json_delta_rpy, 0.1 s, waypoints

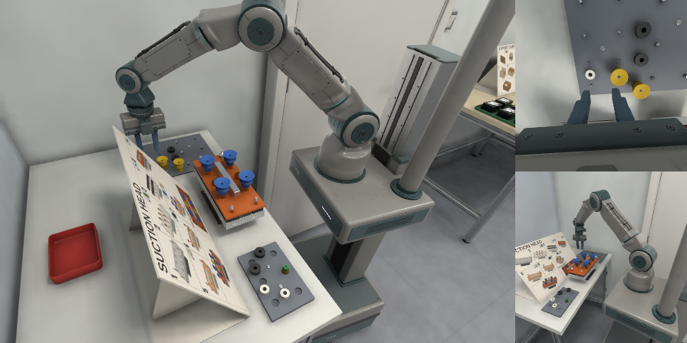R 622 -193 98, 1 0 -100, -99 -17 -1, 33. Base. Camera 586 590 621, -30 -72 -63, -94 33 7

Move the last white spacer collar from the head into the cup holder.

{"arm": {"position": {"x": -95.9, "y": 34.7, "z": 45.7}, "rotation": {"roll": 0.4, "pitch": 0.3, "yaw": 0.6}}}
